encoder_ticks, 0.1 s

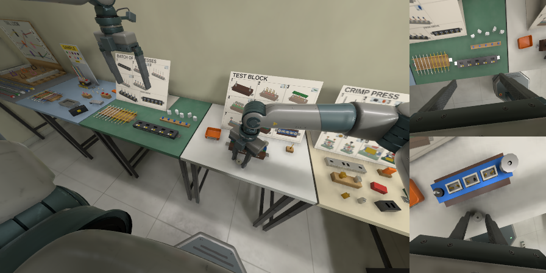R joints 92 17 -100 110 -92 80 -57, 507 2 798, 0 0 -100, -49 -87 0, 45. L joints -23 128 24 96 124 -84 19, 535 487 1071, 0 0 -100, 0 -100 0, 128. Torso joints 597. Camera 130 30 1322, 65 24 -73, 35 -94 0
3090,2238,905,3299,1000,2960,1395,45,1788,3501,2323,3135,3459,1097,2266,128,597

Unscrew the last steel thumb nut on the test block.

3106,2238,919,3302,1021,2973,1504,45,1788,3501,2323,3136,3459,1097,2266,128,597
